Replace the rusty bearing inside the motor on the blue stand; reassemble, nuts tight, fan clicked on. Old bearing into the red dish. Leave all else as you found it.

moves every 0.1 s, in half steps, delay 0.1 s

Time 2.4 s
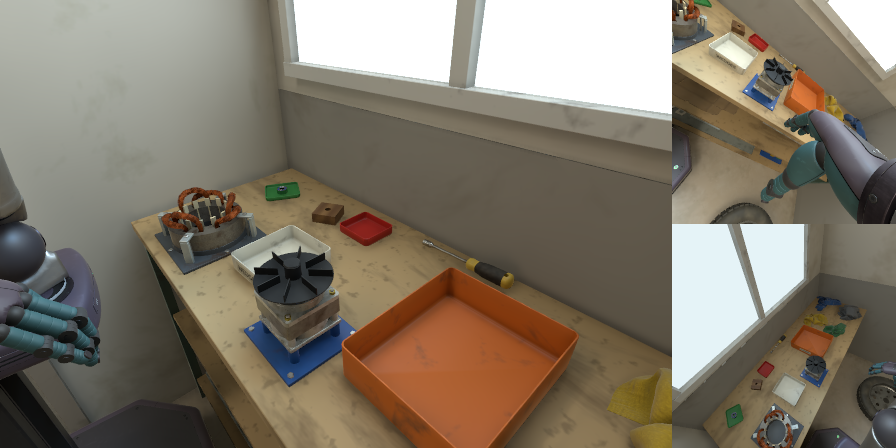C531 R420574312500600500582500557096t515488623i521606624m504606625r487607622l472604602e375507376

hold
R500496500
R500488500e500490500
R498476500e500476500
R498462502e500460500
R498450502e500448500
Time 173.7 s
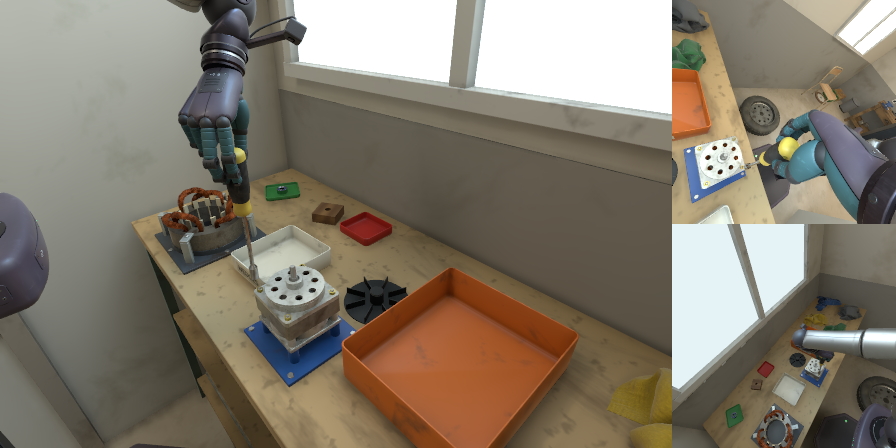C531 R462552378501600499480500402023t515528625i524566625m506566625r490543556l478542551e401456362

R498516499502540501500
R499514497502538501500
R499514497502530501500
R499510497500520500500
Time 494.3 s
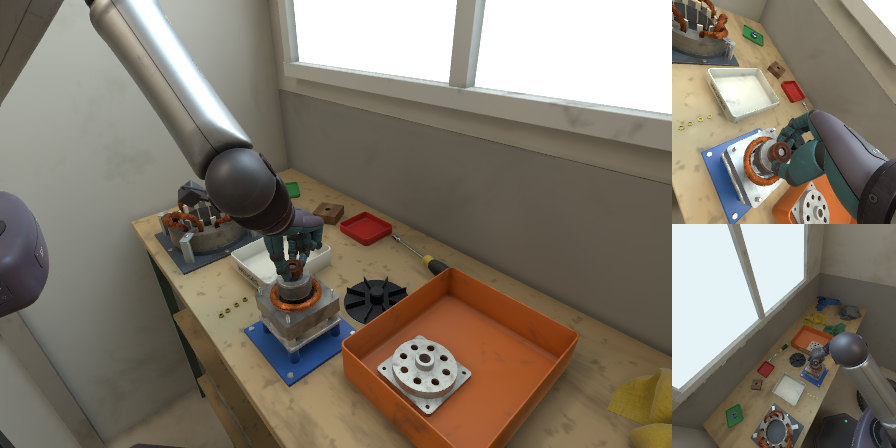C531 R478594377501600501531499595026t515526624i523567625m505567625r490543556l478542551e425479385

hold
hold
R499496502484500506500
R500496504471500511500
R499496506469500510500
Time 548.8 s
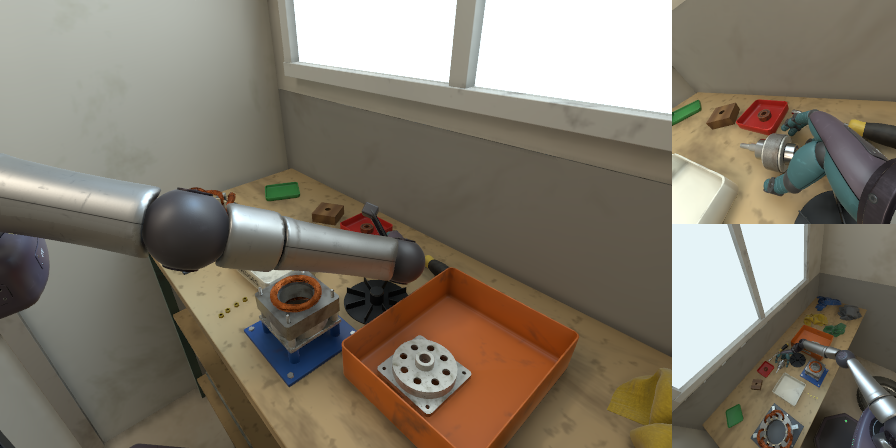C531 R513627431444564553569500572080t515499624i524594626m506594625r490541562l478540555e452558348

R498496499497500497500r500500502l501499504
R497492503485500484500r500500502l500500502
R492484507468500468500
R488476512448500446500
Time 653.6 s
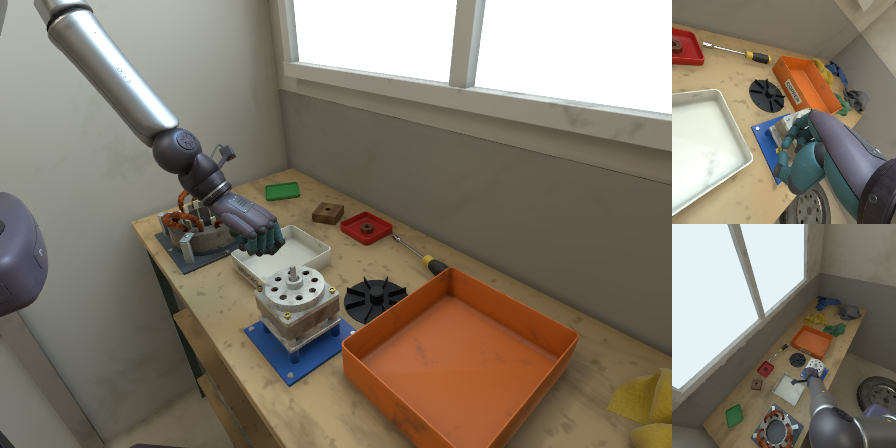C531 R463603396499600499598501479000t518535606i519555608m507545563r489542557l478541552e387480417

R588518472503438499500e622514439
R548522482e575522470
R521518492e540518490
hold
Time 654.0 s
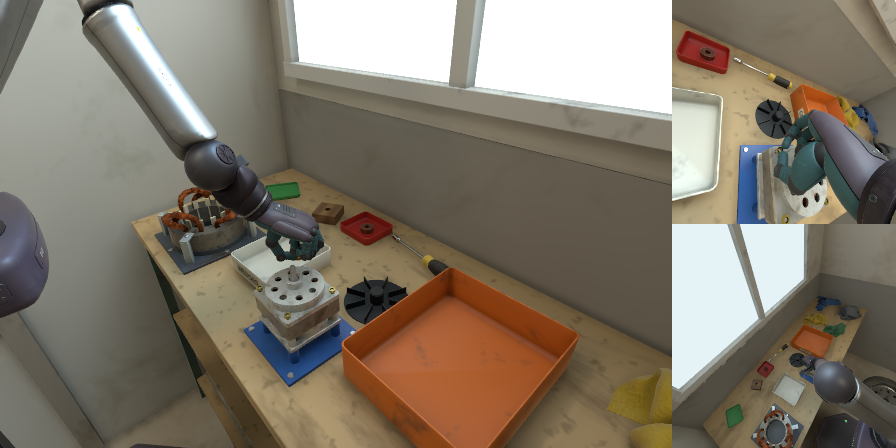C531 R479604391500600499599500517000t518535606i519555608m507545563r489542557l478541552e408480406

hold
hold
hold
R500502496501498498500
R500504491
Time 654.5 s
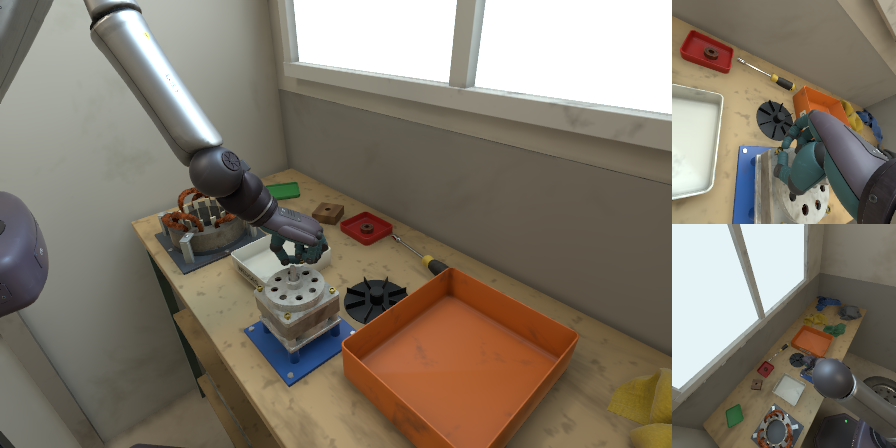C531 R480605391500600500598500519000t518535606i519555608m507545563r489542557l478541552e410481405

R500506491
R499508493
R500510496
R499508497
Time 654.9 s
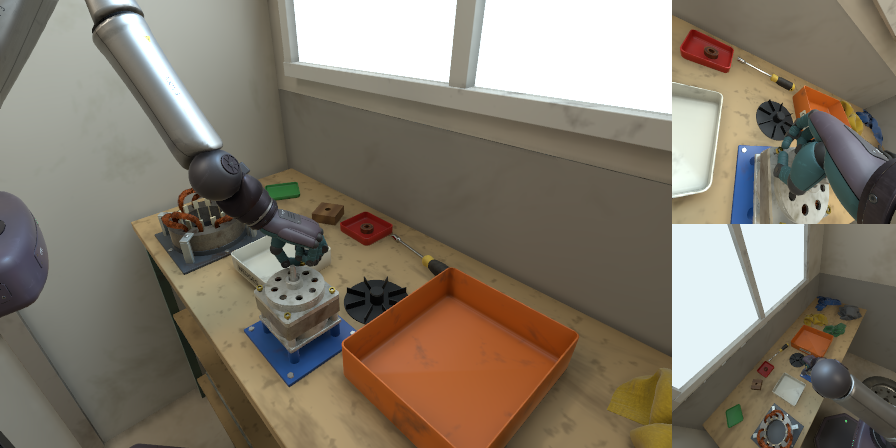C531 R480606390501600500598499520000t518535606i519555608m507545563r489542557l478541552e411482406

R499508497
R499508497
R500508496
R500506496
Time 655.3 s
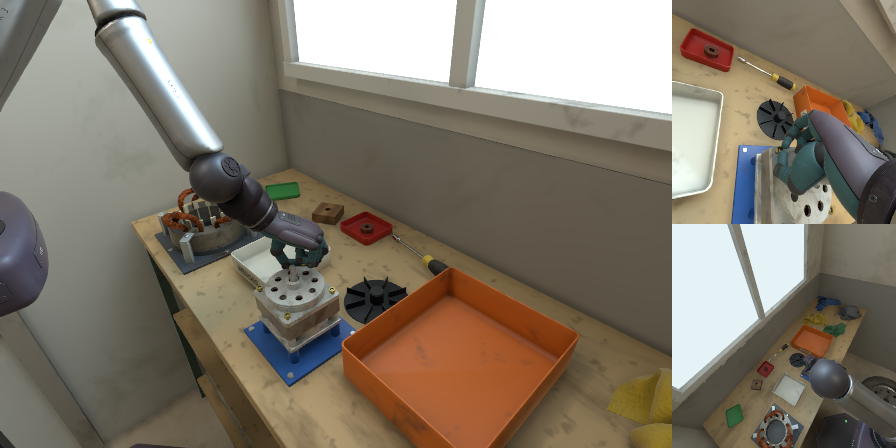C531 R480607391501600500598499520000t519536606i519556608m507545563r489542557l478541552e411483407

Ri500497499
Rt499502500
hold
Ri500498500
Rt499502500
R499500497
Rt499503499
R499500497
Ri500498499
hold
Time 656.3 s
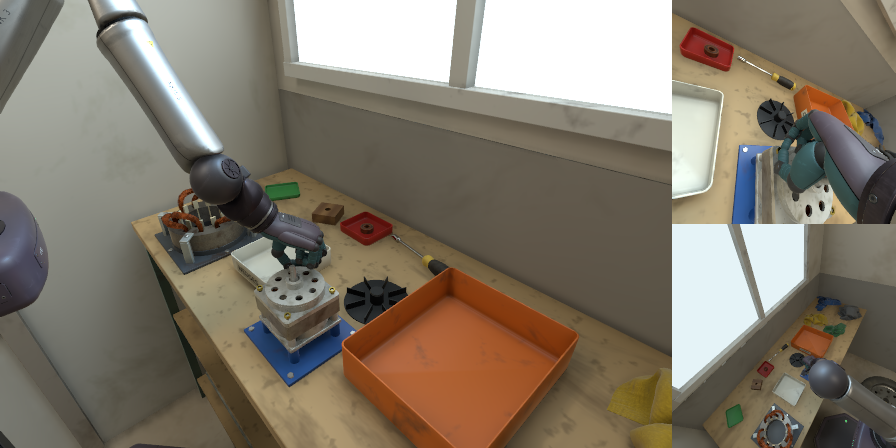C531 R480608391501600500598499520000t519539605i519551606m507545563r489542557l478541552e411483407

hold
Rt499499500i500502500m500499503r500500502l500500502
Rt499494502i499509501m500499504r501498507l500499503
Rt498492502i498512502m500499506r500499505l501498507
Rt498492502
Rt498492502m500500506r500500502
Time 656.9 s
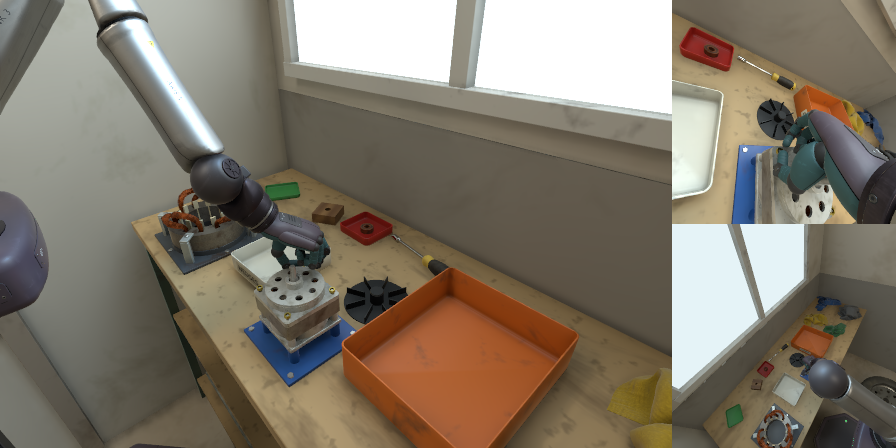C531 R481608391501600500598499520000t519536605i519559607m507544567r490541562l478540555e411483407

Rt498494501i500501500m500500505r500500502
Rt498496500r500500502l500500501
Rt498497500r500500502
hold
Rt498499500
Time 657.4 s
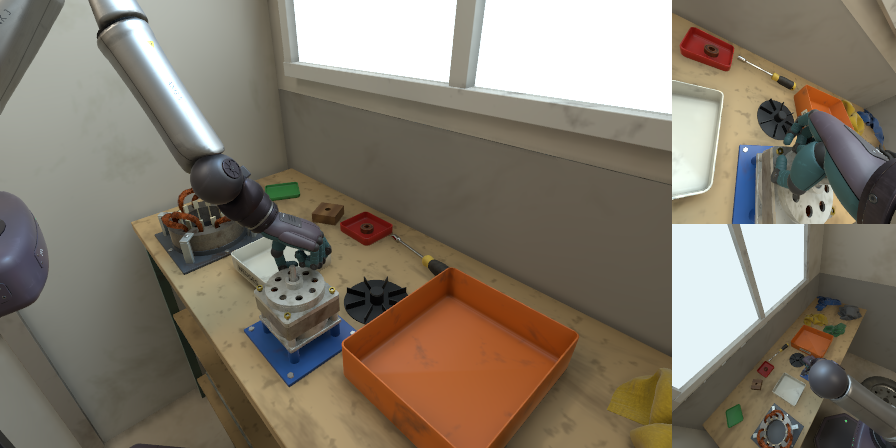C531 R480608391501600500598499520010t518529606i518563608m507544574r490541565l478539560e411483407

Rr500499501
R499494497t498500500
R500482496
R500468496t498500500
R500458496
R499458497t499501500
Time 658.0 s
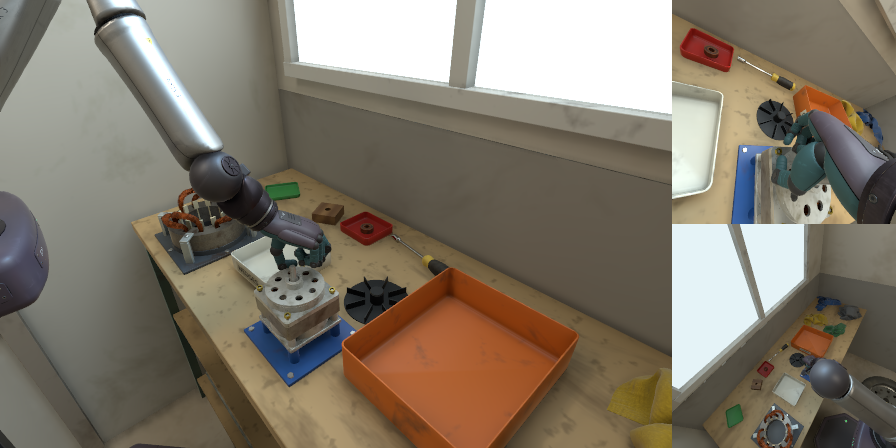C531 R480606391501600500598499520009t517529606i518563608m507544574r490540566l478539560e411482406

Rt501501501
R500484500t501501500
Rt501501500
hold
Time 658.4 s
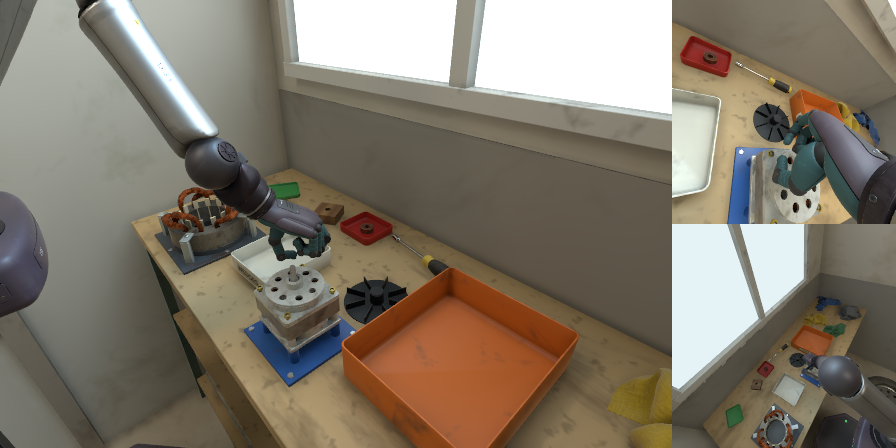C531 R480601390501600500598499520009t517530607i518563608m507544574r490540566l478539560e409477402

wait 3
R498498499
hold
hold
R498470499
R498440499
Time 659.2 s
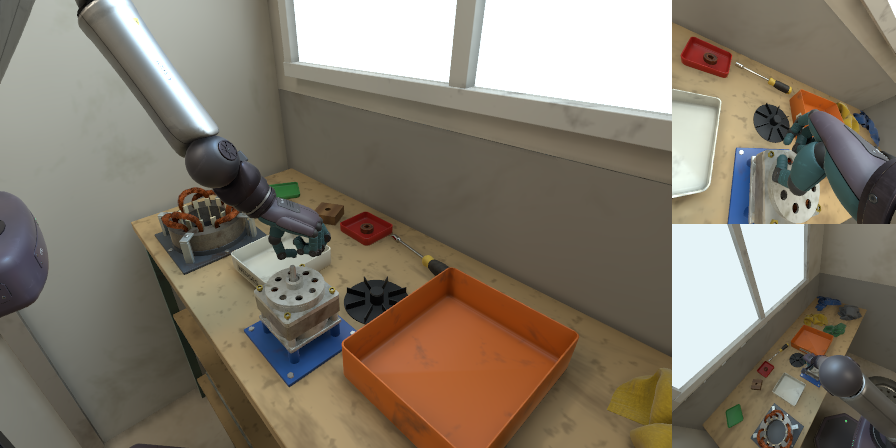C531 R480601391501600500598499520008t517531606i518563608m507544574r490540566l478539560e409476402

R498406499
R497388497
R497386497
R500398496
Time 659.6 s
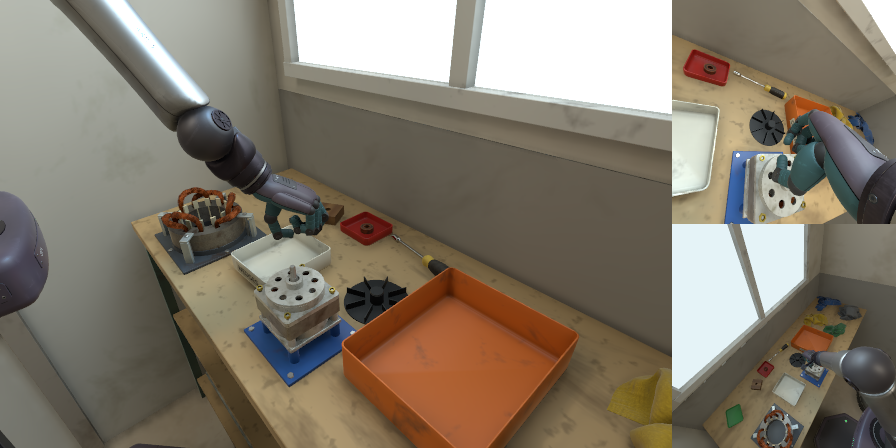C531 R480588391500600500598500520008t517531606i518563608m507544574r490540566l478539560e404466391

R503414497
R503424497
R503432499
R498436499
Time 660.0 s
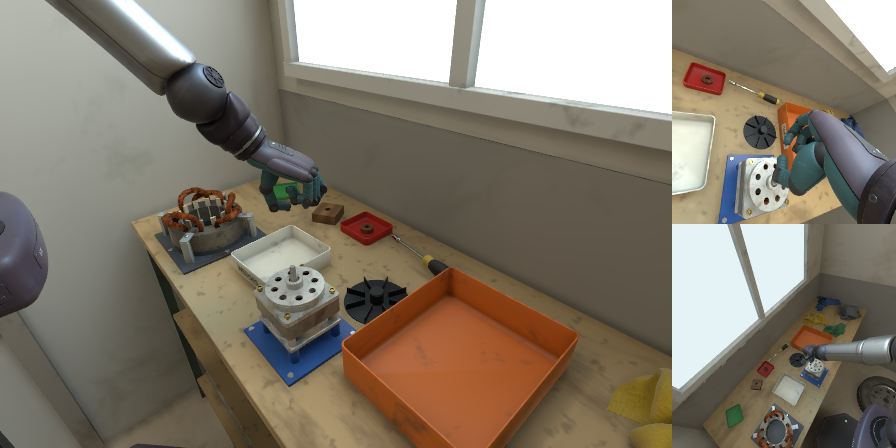C531 R481575391501600500598499520008t517531606i518563608m507544574r490540566l478539560e401456366

R498428499
R498398499
R498366499
R496340500
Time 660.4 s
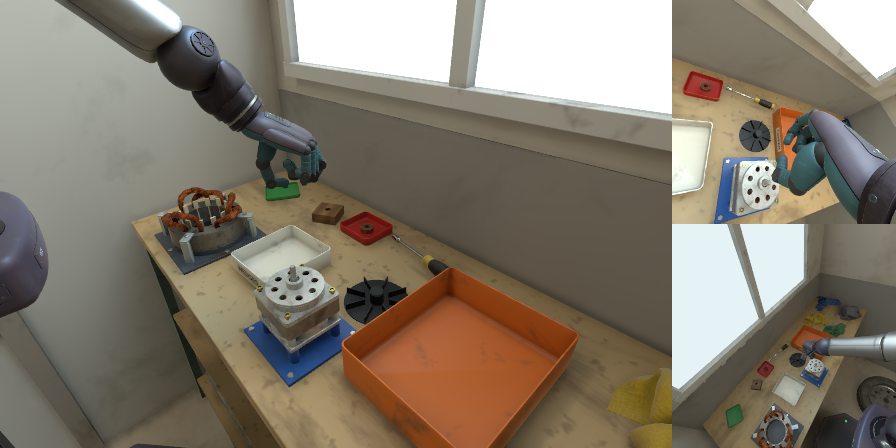C531 R481563390501600500598499519008t517531606i518563608m507544574r490540566l478539560e396454354

R493340501
R494360504
R495392502
R497432501
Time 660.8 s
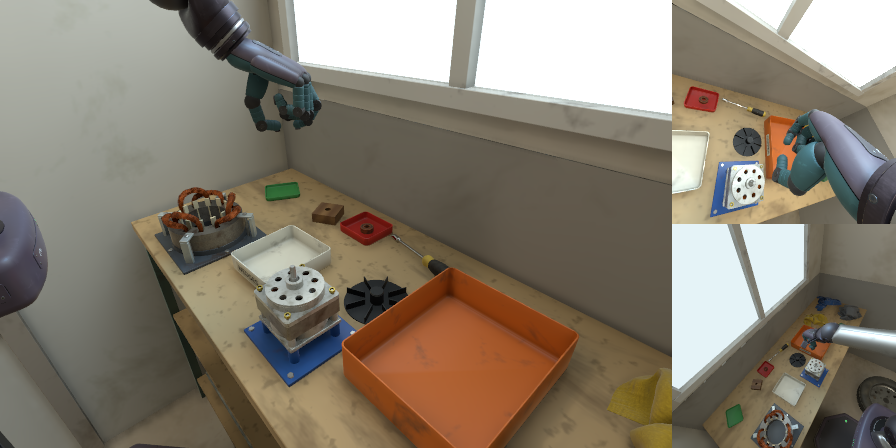C531 R480540390501600500598499520008t517531606i518563608m507544574r490540566l478539560e383450348

hold
hold
hold
hold
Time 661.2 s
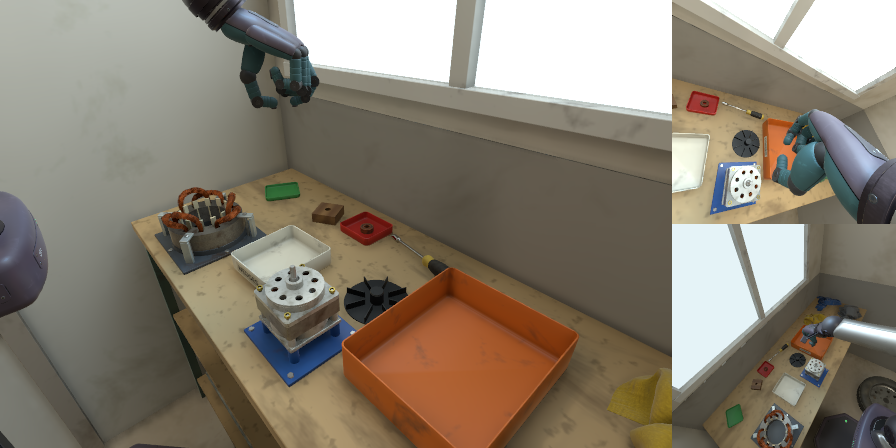C531 R480534391501600500598499520008t517531606i518563608m507544574r490540566l478539560e378450349

hold
R501498498
R507494499
R522488501503500499500
R537480501504502500500
R556474503507502499500
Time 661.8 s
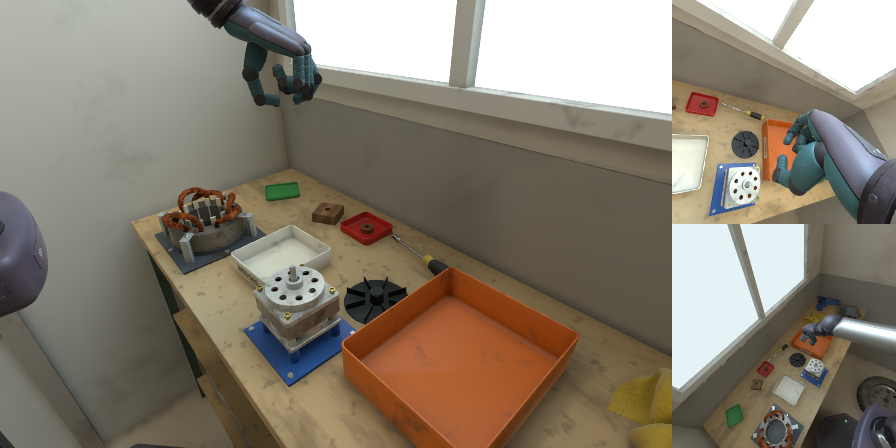C531 R482533391501600500598499520008t517531606i518563608m507544574r490540566l478539560e379450349

R573468503509502500500e556512493
R589466503510502498500e570516497
R606464500509504500500e581520500
R617466498507504499500e593528503
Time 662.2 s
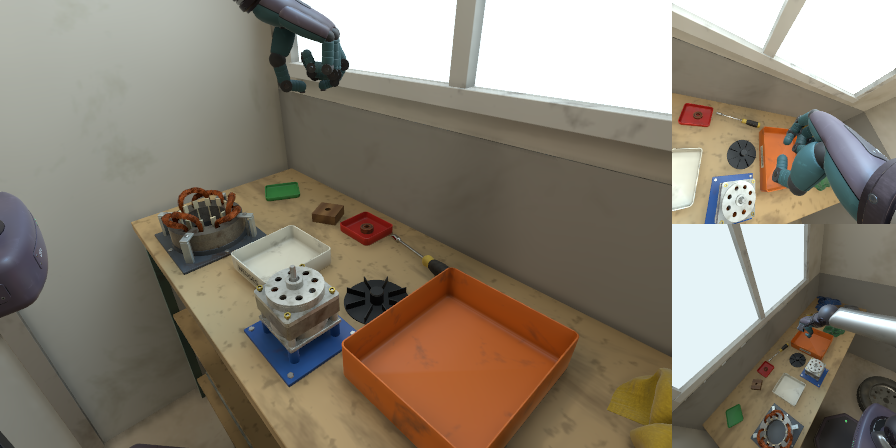C531 R493529392501600505598498519008t517531606i518563608m507544574r490540566l478539560e387451347

R628472494505506498500e602536507
R634480495503506499500e610544515
R637490494501506498500e612552525
R636498496498504499500e614560534
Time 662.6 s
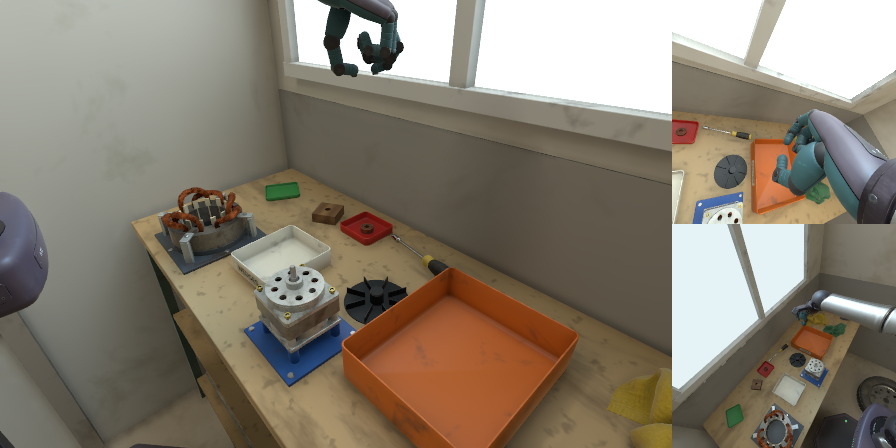C531 R512525391501600507599498516008t517531606i518563608m507544574r490540566l478539560e402456348

R632508501495504498500e612566544
R624514508491502496500e607574555
R615520517486502496500e599580563
R605524526485500495500e591584570
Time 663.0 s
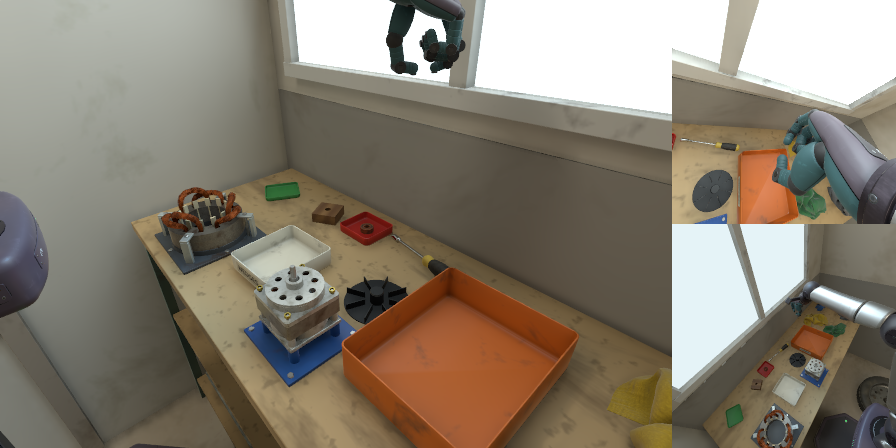C531 R533526392502600505599498514008t517531606i518563608m507544574r490540566l478539560e419465354

R591526537483498494500e581586572
R576526546481494494500e569586575
R562524552480492491500e558584575
R549520557480492491500e548582573
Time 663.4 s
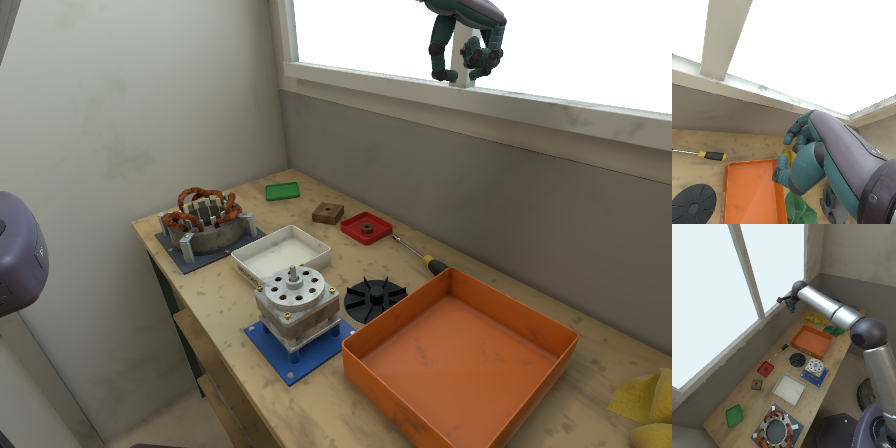C531 R547530396503600496599497516008t517531606i518563608m507544574r490540566l478539560e432478364

R536518560482492492500e538578566
R525516560484492493500e530570560
R515514553485492493500
R511510544487492494500
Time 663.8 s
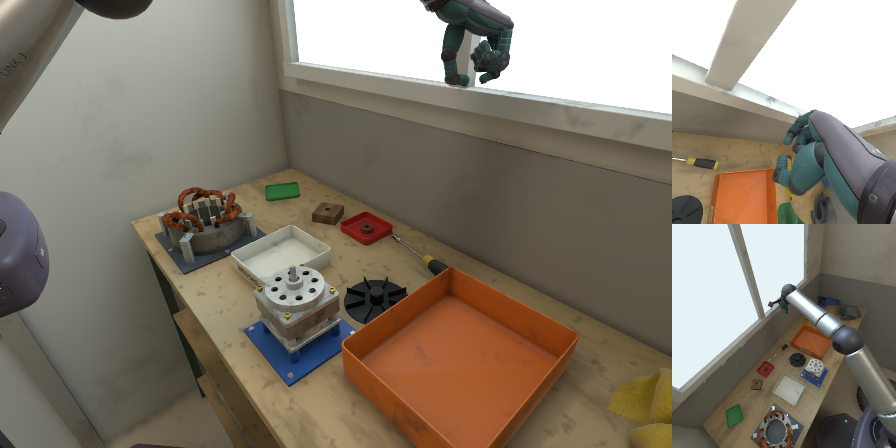C531 R553533405508599487598495520008t517531606i518563608m507544574r490540566l478539560e438490374

R505506533
R502504521
hold
hold
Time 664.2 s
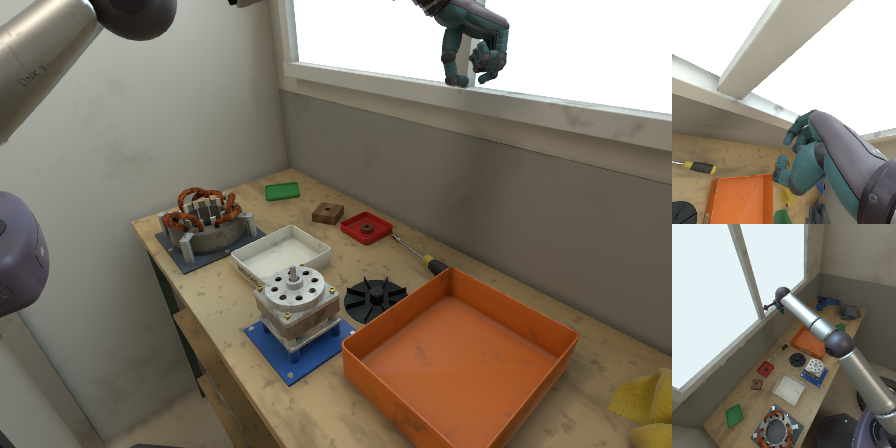C531 R555534410510598482597494524008t517531606i518563608m507544574r490540566l478539560e441496379

hold
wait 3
R495498498
hold
hold
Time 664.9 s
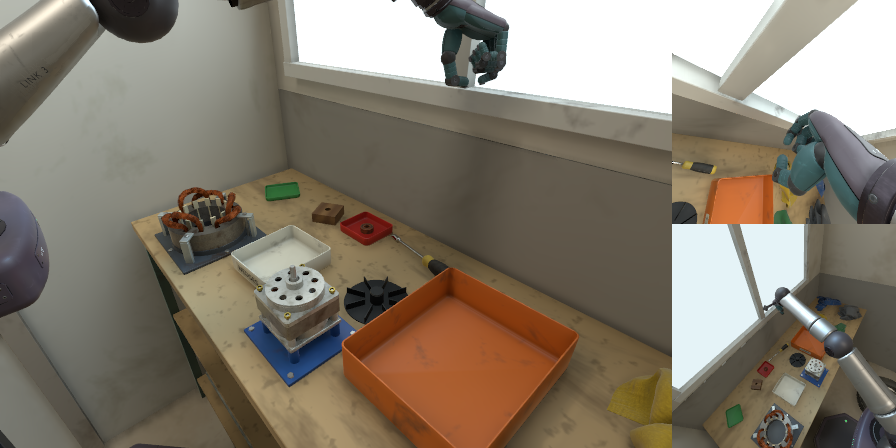C531 R555534410510598482597494524008t517531606i518563608m507544574r490540566l478539560e441496379

hold
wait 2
Rt501498504i499503505m499500504
Rt501488513i498516514m499501518
Rt500473518i502531517m497525543
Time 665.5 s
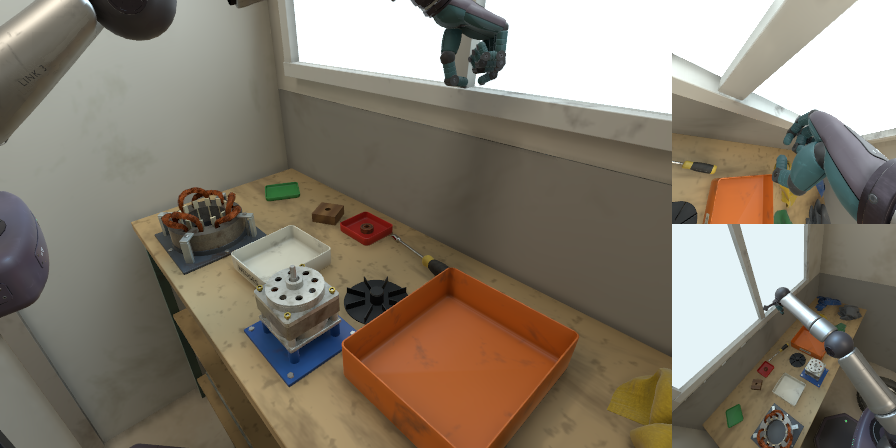C531 R555534410510598482597494524010t518529609i517565611m506543576r490540566l478539560e440496379

Rt500465513i505533511m498550546
Rt498470504i507525502m501554530
Rt498483499i505512498m502538508
Rt498492498m502520500
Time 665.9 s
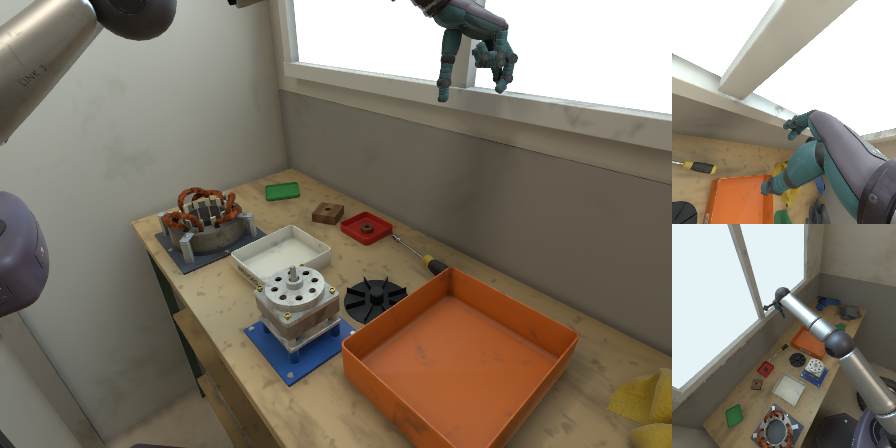C531 R555534410510598482597494524090t517493624i522603625m505593626r490540566l478539560e440496379

hold
hold
R496528498t499505501i500497500m500494500
R496562498t500512501i500489500m500487500
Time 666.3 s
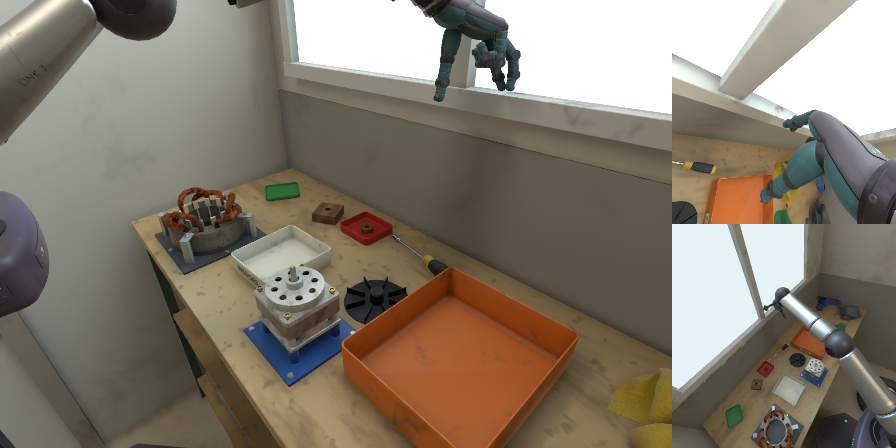C531 R555534410510598482597494524096t515488623i523603625m506606625r490540566l478539560e440496379

R496606498498500499500t500513501m500487500
R496640500t500513500m500488500
R496664500t500512500i501492499m500488500
R496676500t500502500i500499500m500499500
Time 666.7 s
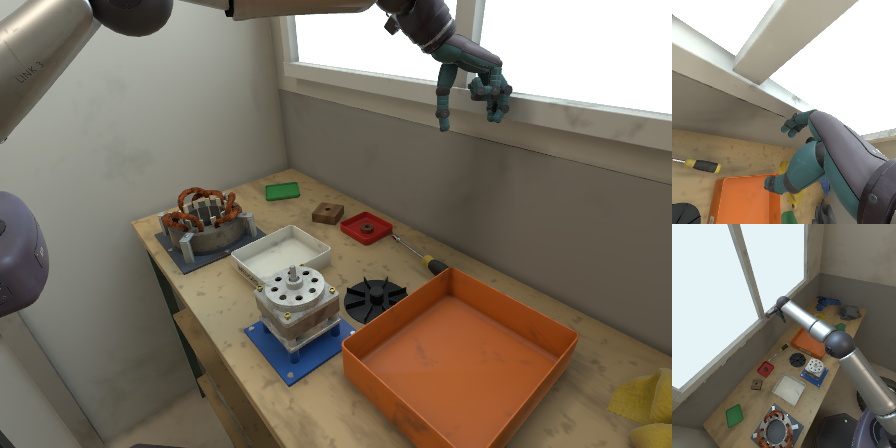C531 R555550410510598482597494524072t515503624i523592625m506590625r490540566l478539560e440495380

R496680498t500507500i500495500m500497500r500500498l501500499
R496682498i500495500m500496500r500501500l501500500
R496682498t500504500i500495500m500495500
R496682498501500498500i500499500m501500500r500500501
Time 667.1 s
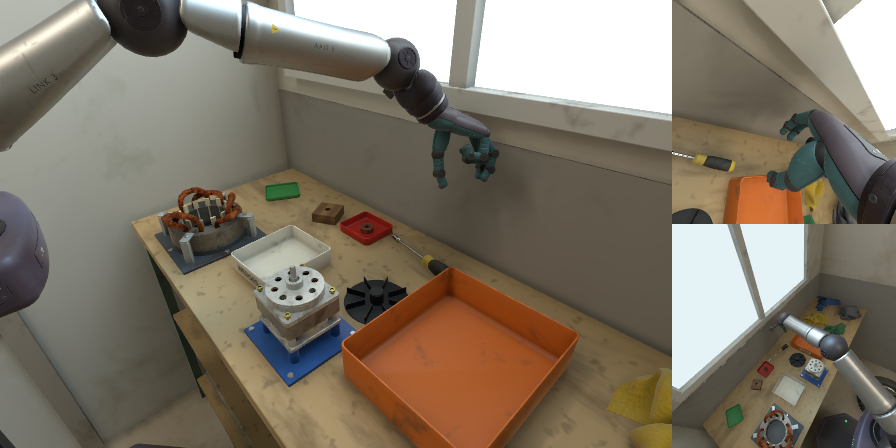C531 R554577411510598481597494524059t515511624i524585625m506584625r490540566l479539559e442501382

R496680500t500505500i500498500m500498500r500500499l500500499
R496672500t500499500i501500500m501500500r500499500l499500500
R496648500t500504500i500497500m500497500r500500499l500500499
R496616500t500499500i500499500m500499500r500500501l500500501
